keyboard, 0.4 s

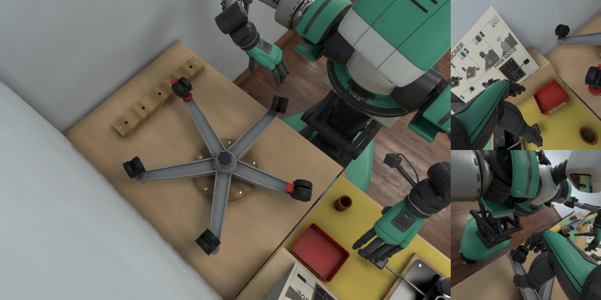R 104 800 578, -2 100 -4, 97 1 -23, 64, tips 15 7 124, 21 86 125, 4 86 125, -12 87 122, -28 89 109. L 344 819 120, 0 100 0, 69 0 73, 96, tips 15 12 123, 21 -106 124, 4 -106 125, -13 -107 122, -28 -104 102. Base. Camera 1038, -2 92 38, 100 2 0

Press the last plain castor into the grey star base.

esc
